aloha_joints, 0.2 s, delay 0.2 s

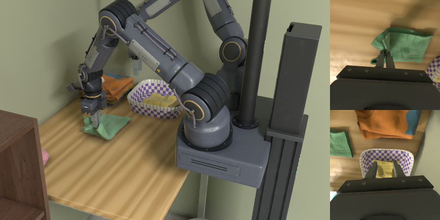R joints 13 39 6 91 -30 52 2, 509 -292 158, 0 0 -100, 16 -99 0, 44. L joints -17 61 -6 86 -16 38 28, 519 52 67, 0 -8 -100, 2 -100 8, 6. Torso joints 552. Base. Camera -210 1222 866, 32 -82 -48, -93 -38 3
[-0.289, 1.061, -0.097, 1.494, -0.284, 0.670, 0.489, 0.05, 0.225, 0.673, 0.100, 1.585, -0.532, 0.903, 0.027, 0.40, 0.552, 0.000, 0.000, 0.000]

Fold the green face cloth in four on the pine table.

[-0.306, 1.059, -0.096, 1.486, -0.280, 0.685, 0.501, 0.04, 0.226, 0.673, 0.100, 1.585, -0.532, 0.902, 0.026, 0.40, 0.552, 0.000, 0.000, 0.000]
